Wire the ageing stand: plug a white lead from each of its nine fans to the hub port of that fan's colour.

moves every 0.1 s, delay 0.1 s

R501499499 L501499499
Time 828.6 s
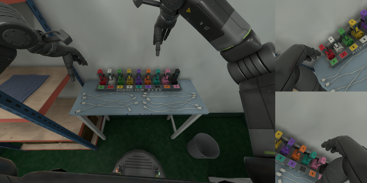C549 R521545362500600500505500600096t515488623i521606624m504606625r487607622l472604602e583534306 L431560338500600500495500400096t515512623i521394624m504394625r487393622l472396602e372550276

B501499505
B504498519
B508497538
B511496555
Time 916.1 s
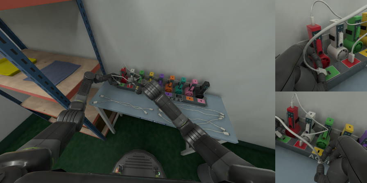C549 R499612353461590519527491596001t518535606i518558608m506545562r490543556l478542551e567612280 L459629389562579495456529415003t518465606i519439608m506456569r490460561l479461555e421601295

L500493499i504518489m500500497l500500498
L501488499
L501489499t501483490m500500497r500499498l500499498
hold
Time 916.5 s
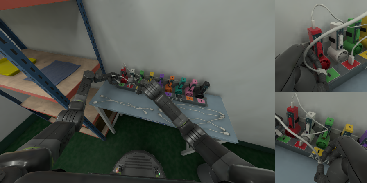C549 R499612353461590519527491596001t518535606i518558608m506545562r490543556l478542551e567612280 L459626389562579495456529415003t519466606i518439608m506456566r490460559l479460553e420600295

hold
Lm500499498r500499498l500499499
hold
hold
Lr499498499
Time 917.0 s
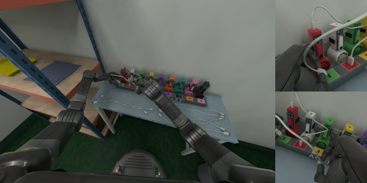C549 R499612353461590519527491596001t518535606i518558608m506545562r490543556l478542551e567612280 L459626389562579495456529415003t518465606i518439608m506455563r490458556l478459551e420600295

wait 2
L503498499500498507500
L505498498500496513500
L506498498501494517500
L506499497501494517500
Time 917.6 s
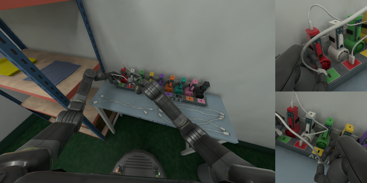C549 R499612353461590519527491596001t518535606i518558608m506545562r490543556l478542551e567612280 L460626388552585497456524414003t519465606i518439608m506455563r490457556l478459551e419601294

L507498498501494517500
L507497498501494517500
L507497498501494517500
L507498498501494517500
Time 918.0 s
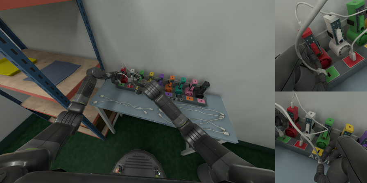C549 R499612353461590519527491596001t518535606i518558608m506545562r490543556l478542551e567612280 L461626388531595502459515410003t519465606i518439608m506455563r490457556l478459551e418602293

L507498498501494517500
L507498498501494517500
L506498498501494517500
L506498498501495516500
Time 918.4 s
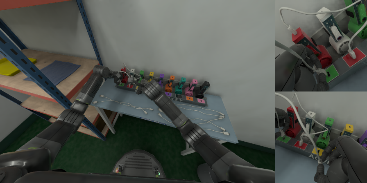C549 R499612353461590519527491596001t518535606i518558608m506545562r490543556l478542551e567612280 L463626388507600505464507407003t519465606i518439608m506455563r490457556l478459551e419601294

L504497498500497510500
hold
L500499499
hold
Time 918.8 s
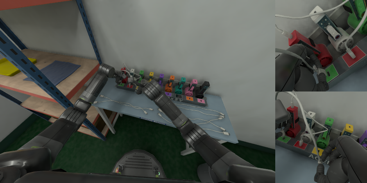C549 R499612353461590519527491596001t518535606i518558608m506545562r490543556l478542551e566612280 L463626388495600505467503406003t519465606i518439608m506455563r490457556l478459551e422600296

hold
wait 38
Rt500506498
hold
hold
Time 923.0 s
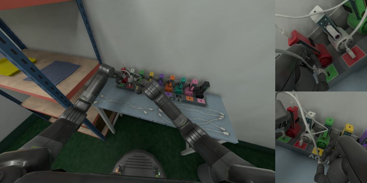C549 R499612353461590519527491596001t518535606i518558608m506545562r490543556l478542551e566612280 L463626388496600505467503406003t519465606i518439608m506455563r490457556l478459551e422600296

L501500500501500500500
L501502500502501500500
L501503500
L501504500501500501500
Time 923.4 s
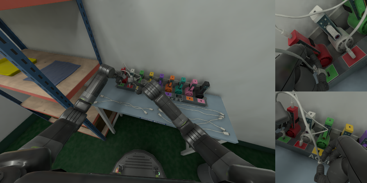C549 R499612353461590519527491596001t517535606i518558607m506545562r490543556l478542551e566612280 L463626388496600506467504406003t519466606i518439608m506455563r490457556l478459551e422600296

L501503499
L501502498
L501500497
L500500497
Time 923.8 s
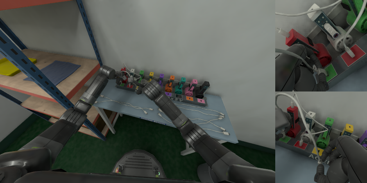C549 R499612353461590519527491596001t517535606i518558607m506545562r490543556l478542551e566612280 L463628388495600507466505406003t519466606i518440608m506455563r490457556l478459551e422601295

L500502498501500500500
L500504500502500499500
L501506500503500499500
L501507500
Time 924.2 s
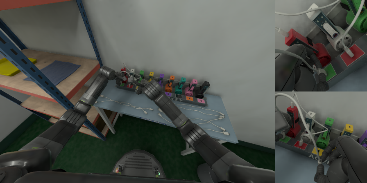C549 R499612353461590519527491596001t517535606i518558607m506545562r490543556l478542551e566612280 L464628388496600509466507406003t518466606i518439608m506455563r490457556l478459551e421601294

L501508500501500500500
L500509500
L500509500500500500500
hold
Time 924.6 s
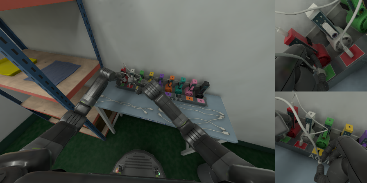C549 R499612354461590519527491596001t517535606i518558607m506545562r490543556l478542551e566612281 L464629389497599511466510406004t518466606i518440608m506455563r490457556l478459551e421602294

hold
hold
hold
hold
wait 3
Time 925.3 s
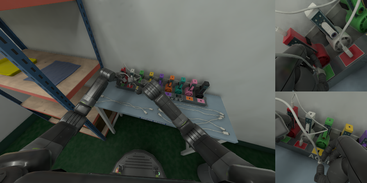C549 R499612354461590519527491596001t517535606i518558607m506545562r490543556l478542551e566612281 L464630389497599512467510406004t518466606i518440607m506455563r490457556l478459551e421603294

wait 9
Lt502481490i504517491
hold
hold
L500502500t501486493i502513494
L501499500500500499500t500495498i501505498
L500497500498499493500t500501500i500499500
L500496500495499487500t500502500
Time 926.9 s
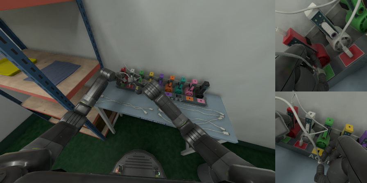C549 R499612354461590519527491596001t517535606i518558607m506545562r490543556l478542551e566612281 L464629388497599511467510406004t518467606i518440608m506455563r490457556l478459551e421603294

L499495500492499483500t500503501i499497500
L499493501492499482500
L499492501492499481500t500502500
L499492502492499481500t500500499i499497500
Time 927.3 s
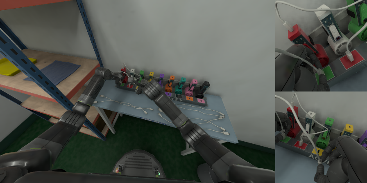C549 R499612353461590519527491596001t517535606i518558607m506545562r490543556l478542551e566612281 L465629388518598502470508405007t518470607i518440607m506455563r490457556l478459551e421602294

L499492502492499481500i499496500
L499492502492498483500i499495500
L499493503495499488500t499495500i500502501m500501512r500503510l501502509
L500495503498499495500
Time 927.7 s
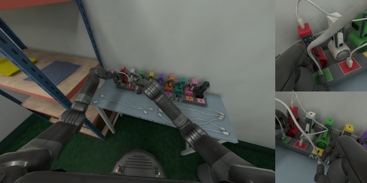C549 R499612354461590519527491596001t517535606i518558607m506545562r490543556l478542551e567612281 L465626388542591492472505404007t518470606i518440607m506455563r490457556l478459551e421602294

Li500502501
Lt500498498i500501498m500499503l500500502
Lt501491495i501507495m500500498r500499498l500500498
Lt502486492i503511492m500500497r500500497
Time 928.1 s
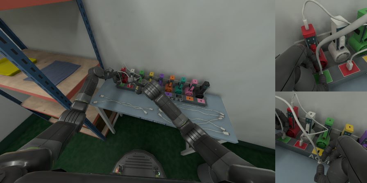C549 R499612354461590519527491596001t517535606i518558607m506545562r490543556l478542551e567612281 L465626388546588491473504404004t517468607i518442608m506457574r490460566l479461560e421601295

L501499501t502487493i502511494m500500497l501500497
L501501501t501486493i502512494m500500497r500500497l501499497
L501504500t500487493i500511494m500500497r500500497
L500508500i501510494m500500497l501500498
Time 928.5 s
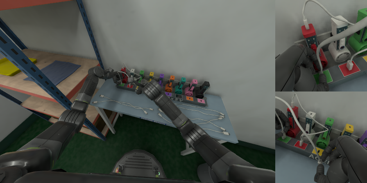C549 R499612354461590519527491596001t517535606i518558607m506545562r490543556l478542551e567612281 L465626388546588491473505404004t518468607i519442608m506456571r490460563l479460557e422601295

L500510500t501488494m500500497r500499497l500500498
L501509500t500489495i501509495m500500497l500500498
L500510500m500500497r500499497l500500498
Rt500507497i502492496 Lm500500497l500499498
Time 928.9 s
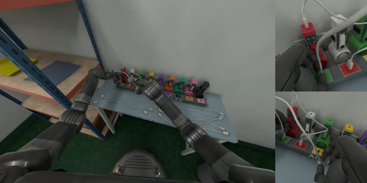C549 R499612354461590519527491596001t517535606i518558607m506545562r490543556l478542551e566612281 L465627389546588492473505404004t519467607i518442608m506456567r490459559l479460554e421602295

L501509500r500499498l500499498
Lm500499498
L501505500t500495498i501505498m500499500
L501498500t501500500i500501500m500500501r500501501l500501501
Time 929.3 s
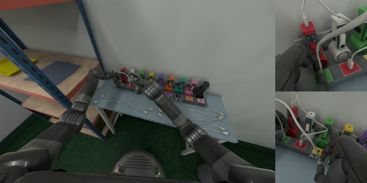C549 R499612354461590519527491596001t517535606i520557608m506545562r490543556l478542551e567612281 L465627389546588492473505404004t519467607i518441608m506456564r490458557l478459552e422602295

L499494500501500502500t500501500i500499500
L497492500507499505500t500502500i500498499
L494491500512499507500t500503500i500497500
L494490499513499507500i500496500
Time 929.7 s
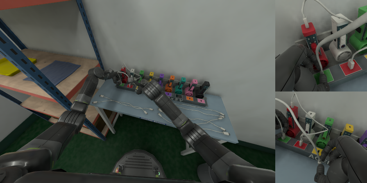C549 R499612353461590519527491596001t517535606i520557608m506545562r490543556l478542551e567612280 L464626388543590495474507404005t519469607i518442608m506456565r490459558l478460552e421602293

L494492499513499507500t499500500i499497500m500500503r500500502l501500502
L493493499513498507500m500500506r500500504l501502503
L494495499511498506500m500500506r500501504l501501505
L498496499m500500506r500502503
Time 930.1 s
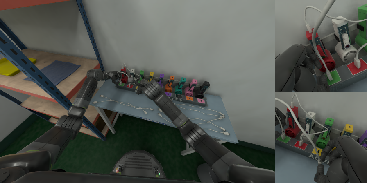C549 R499612353461590519527491596001t517535606i520557608m506545562r490543556l478542551e567612280 L461624389534593512474522406008t519470607i518437608m506456567r490460559l478460554e417606288

L501498499502500501500t499500500m500501503r500500502
Lm500500502r500500502l500500502
L501499499m500500502r500500502
L501499499499500500500i500499500r500500502l500500502
L503501499495501497500
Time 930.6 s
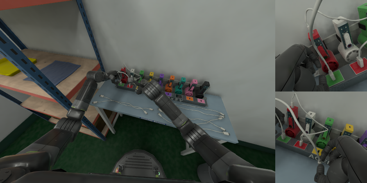C549 R499612353461590519527491596001t517535606i520557608m506545562r490543556l478542551e567612280 L460623389531593518474526407008t518470607i518437608m506457573r490461564l479461559e417607287

L507502499490501494500r500499501
L508503499487502493500r500499501
Rt501507497 L508503498487502493500
L508503498487502493500
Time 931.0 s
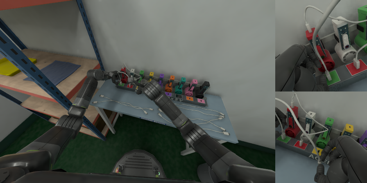C549 R499612353461590519527491596001t517535606i520557608m506545562r490543556l478542551e567612280 L462624389538592506474517405009t517470607i518436608m506457574r490460565l479461560e418604290

L508503498488501493500
L506502499492501496500
hold
hold
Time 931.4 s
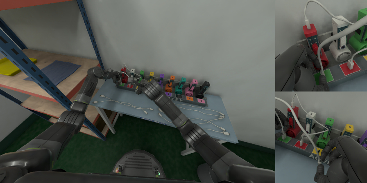C549 R499612353461590519527491596001t517535606i520557608m506545562r490543556l478542551e567612281 L465625388546588492474505404008t517470607i518437608m506457574r490460566l479461560e421602294

L504500500t500495499i500504500
hold
Li500504501
Lt500498500i500502500
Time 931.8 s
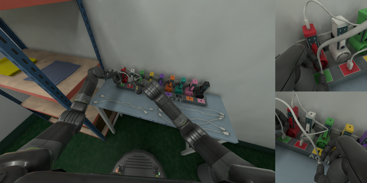C549 R499612354461590519527491596001t517535606i520557608m506545562r490543556l478542551e567612281 L465626388546588491474504404003t517467606i518440608m506457574r490460566l479461560e421602294

Lt500499500
Lt500502500i500501499
L501499499500500500500t501499498i501505498m500500498r500500499l500500499
Lt501495497i502508497m500500497r500500497l501500497
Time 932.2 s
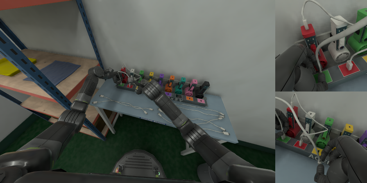C549 R499612353461590519527491596001t517535606i520557608m506545562r490543556l478542551e567612280 L465626388546588491473504404000t517465606i518443608m506457574r490460566l479461560e421601294

L500500499t501493497i502508497m500500497
L500502500t499499502i499496502m500500502r500500501l500500501
Rt502508496i500493495 L500504500i498494502l500500502
L500507500t499501502i497494502
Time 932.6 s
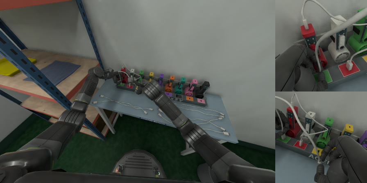C549 R499612353461590519527491596001t517535606i520557608m506545562r490543556l478542551e566612280 L465626388546588491473504404000t518463605i520447606m506457572r491460563l479461558e421601294

L500509500t499502503i499497501
L500512500i499497501
L500513499t498503503
L500514499t498504504
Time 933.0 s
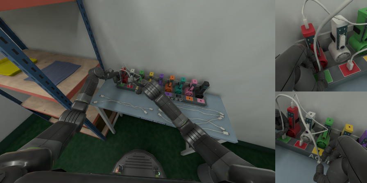C549 R499612354461590519527491596001t519535606i518557607m506545562r490543556l478542551e566612281 L465627389546588492473505404000t519461605i519443607m507457575r490460566l479461560e422601296

Lt497505505
Lt497505503i499498501
L500509500t497505504
L500501500t498506503i499496501
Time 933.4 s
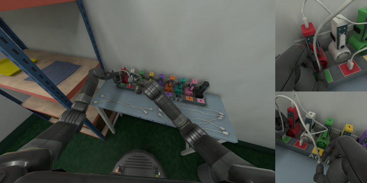C549 R499612354461590519527491596001t519535606i518557607m506545562r490543556l478542551e566612281 L465627389546588492473506404000t519461604i519443607m507457575r490460566l479461560e422602295

L499496500501500502500t498507503i499494501
L497493500507499505500t499507503
L494492500512498506500t499507502i499493501
L493491500513498507500t499505500i499493501
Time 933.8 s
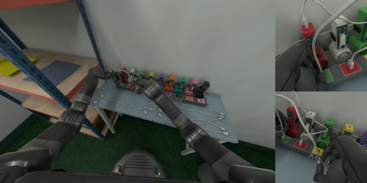C549 R499612353461590519527491596001t519535606i518557607m506545562r490543556l478542551e567612280 L464626388543590495473507404003t518467606i518441607m507457575r490460566l479461560e421602293

L494493498513499507500t500501499
L494492499513499508500i500501500
L495495499510499506500i500502500
L498496499506499503500
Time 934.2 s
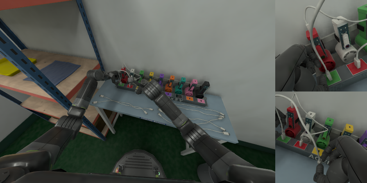C549 R499612353461590519527491596001t519535606i518557607m506545562r490543556l478542551e566612280 L461624389534593513474522406009t517470606i517435608m507457575r490460566l479461560e417606288

hold
hold
hold
R499480508501498501500e509483519 L493493479t500503500i500497500
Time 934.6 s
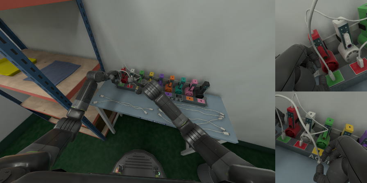C549 R499612353461590519527491596001t519535606i518557607m506545562r490543556l478542551e567612280 L460623389532593518474527407008t518470606i518437608m507457575r490460566l479461560e417607287

R499463518502495501500e517465535 L487486460
R502459529503494501500t500509496i502492496e514462535 L484478452
R505471534502495501500t499508496i501493496e505472524 L488471456499501499500
R508481540501496501500e499479518 L492464461
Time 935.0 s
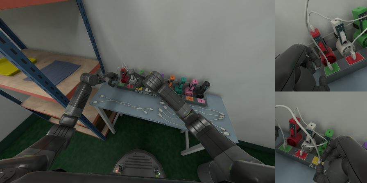C549 R499601360460590519522489597001t519535606i519557607m506545562r490543556l478542551e571602290 L456618377531593518474527407012t518472606i518434608m507457575r490460566l479461560e409609278

R509487542501497501500t500510495i501491495e497481516 L495458466498501499500
R511492545501498501500t501512494i502489494e497482514 L499451470498501498500
R511497544502498501500t501513493i502488493e496483512 L501449475498501498500
R511501541t501515491i503486491 L502465484498501498500
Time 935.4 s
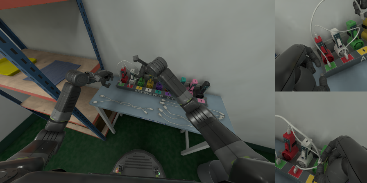C549 R502596377458589518517489598001t518535606i518558608m506545562r490543556l478542551e570593297 L453602363533593516474526407013t518472606i518434608m507457575r490460566l479461560e402607275

R510505535t502517490i504485490 L501483493
R508509526501499501500i504484489
R506510517t502518489i504483489 L501498499500500500500
R503507507501500500500 L501499499
